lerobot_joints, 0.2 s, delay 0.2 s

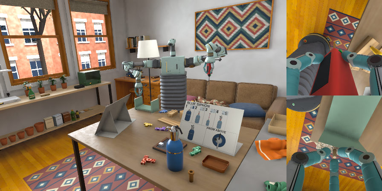R joints 104 78 -125 132 -127 86 -116, 302 -373 157, 0 0 -100, 82 -57 0, 17, tips 0 -17 147, 14 8 147, -14 8 147. L joints 126 62 -108 99 -117 128 10, 424 389 419, 0 1 -100, 94 34 0, 38, tips 0 24 144, 18 -21 144, -30 -3 144. Torso joints 410. Base. Camera 2322 215 705, -93 -25 -26, -24 97 -7
{"right_j1.pos": 103.6, "right_j2.pos": 78.4, "right_j3.pos": -125.3, "right_j4.pos": 131.7, "right_j5.pos": -127.5, "right_j6.pos": 85.9, "right_j7.pos": -115.6, "right_grip.pos": 12, "right_thumb_x.pos": 0.0, "right_thumb_y.pos": -16.6, "right_thumb_z.pos": 147.1, "right_index_x.pos": 14.3, "right_index_y.pos": 7.9, "right_index_z.pos": 146.8, "right_middle_x.pos": -14.1, "right_middle_y.pos": 8.1, "right_middle_z.pos": 146.8, "left_j1.pos": 126.3, "left_j2.pos": 61.8, "left_j3.pos": -108.1, "left_j4.pos": 99.0, "left_j5.pos": -116.9, "left_j6.pos": 128.1, "left_j7.pos": 10.5, "left_grip.pos": 27, "left_thumb_x.pos": 0.0, "left_thumb_y.pos": 23.5, "left_thumb_z.pos": 144.2, "left_index_x.pos": 17.9, "left_index_y.pos": -21.1, "left_index_z.pos": 144.5, "left_middle_x.pos": -29.6, "left_middle_y.pos": -2.6, "left_middle_z.pos": 144.2, "t1.pos": 410.1, "forward.pos": 0.0, "left.pos": 0.0, "turn_left.pos": 0.0}

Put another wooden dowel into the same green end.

{"right_j1.pos": 104.1, "right_j2.pos": 72.2, "right_j3.pos": -120.1, "right_j4.pos": 132.7, "right_j5.pos": -124.0, "right_j6.pos": 90.0, "right_j7.pos": -109.8, "right_grip.pos": 14, "right_thumb_x.pos": 0.0, "right_thumb_y.pos": -16.7, "right_thumb_z.pos": 147.0, "right_index_x.pos": 15.3, "right_index_y.pos": 8.9, "right_index_z.pos": 146.8, "right_middle_x.pos": -16.1, "right_middle_y.pos": 9.1, "right_middle_z.pos": 146.8, "left_j1.pos": 126.8, "left_j2.pos": 61.5, "left_j3.pos": -108.2, "left_j4.pos": 98.5, "left_j5.pos": -117.0, "left_j6.pos": 128.6, "left_j7.pos": 9.9, "left_grip.pos": 16, "left_thumb_x.pos": 0.0, "left_thumb_y.pos": -12.9, "left_thumb_z.pos": 118.6, "left_index_x.pos": -22.8, "left_index_y.pos": 9.2, "left_index_z.pos": 103.5, "left_middle_x.pos": 21.3, "left_middle_y.pos": 13.7, "left_middle_z.pos": 103.6, "t1.pos": 407.0, "forward.pos": 0.1, "left.pos": 0.2, "turn_left.pos": 0.0}
